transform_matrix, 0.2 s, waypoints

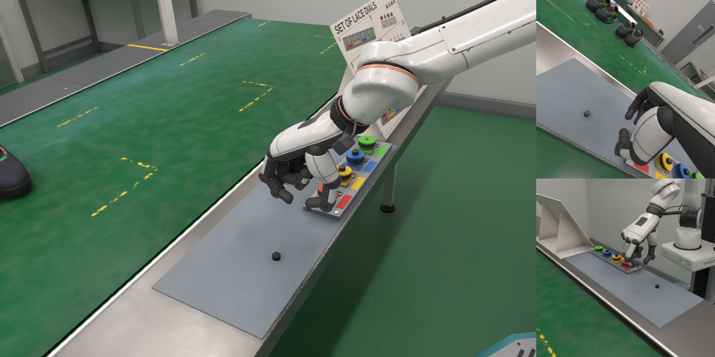R 597 314 53, 0 -1 -100, 99 16 0, 11, tips 24 44 155, 25 90 157, 9 62 105, -14 57 93, -31 55 85. Camera 183 839 551, 57 -61 -55, -76 -65 -6
matrix: -0.159 0.987 0.002 0.597 0.987 0.159 -0.011 0.314 -0.011 0.000 -1.000 0.053; gripper: 0.011; thumb: 0.024 0.044 0.155; index: 0.025 0.090 0.157; middle: 0.009 0.062 0.105; ring: -0.014 0.057 0.093; little: -0.031 0.055 0.085

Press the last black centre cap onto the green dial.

matrix: -0.154 0.988 0.002 0.586 0.988 0.154 -0.005 0.397 -0.005 0.001 -1.000 0.028; gripper: 0.012; index: 0.024 0.090 0.156; little: -0.030 0.055 0.085
